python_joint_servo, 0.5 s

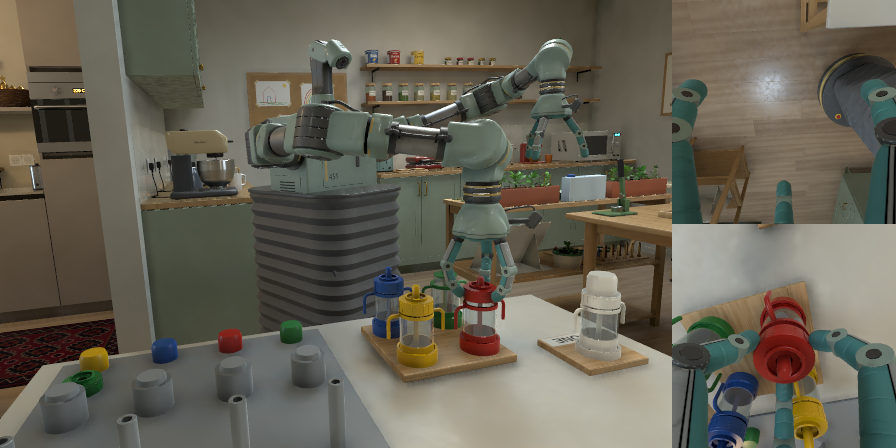R joints 95 23 -105 61 -110 97 -101, 632 -194 125, 0 -1 -100, 31 -95 1, 52, tips 0 -34 147, 29 17 146, -30 17 147. L joints 118 47 -101 81 -119 129 -103, 526 340 336, 0 0 -100, 0 -100 0, 142, tips 0 82 147, 71 -41 147, -71 -41 147. Torso joints 317. Base. Camera 1006 -870 373, -72 67 -17, 68 73 -4
right.servo_j([1.653, 0.404, -1.824, 1.063, -1.919, 1.696, -1.760])
right.gripper.move(0.052)
right.move_thumb(0.000, -0.034, 0.147)
right.move_index(0.029, 0.017, 0.146)
right.move_middle(-0.030, 0.017, 0.147)
left.servo_j([2.066, 0.824, -1.764, 1.410, -2.076, 2.248, -1.791])
left.gripper.move(0.142)
left.move_thumb(0.000, 0.082, 0.147)
left.move_index(0.071, -0.041, 0.147)
left.move_middle(-0.071, -0.041, 0.147)
torso.move(0.317)
base.move(0.000, 0.000, 0.000)

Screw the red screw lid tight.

right.servo_j([1.635, 0.407, -1.817, 1.071, -1.930, 1.686, -1.652])
right.gripper.move(0.034)
right.move_thumb(0.000, -0.013, 0.138)
right.move_index(0.003, 0.002, 0.134)
right.move_middle(-0.002, 0.001, 0.133)
left.servo_j([2.065, 0.823, -1.765, 1.407, -2.076, 2.248, -1.792])
